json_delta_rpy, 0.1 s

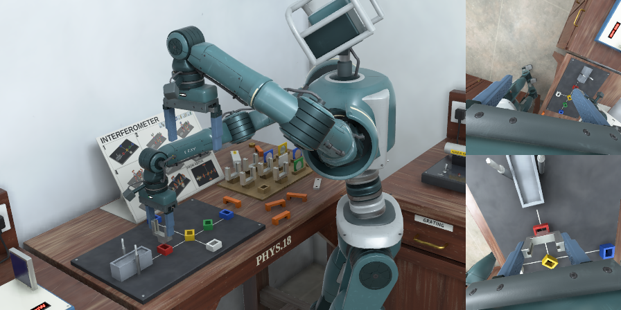R 544 75 945, 0 -1 -100, 82 -58 1, 65. L 360 379 1329, 0 1 -100, 89 -46 0, 110. Base. Camera 90 1652 1824, 14 -91 -38, -99 -12 -7

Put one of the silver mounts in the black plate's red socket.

{"right": {"grip": 0.50}}
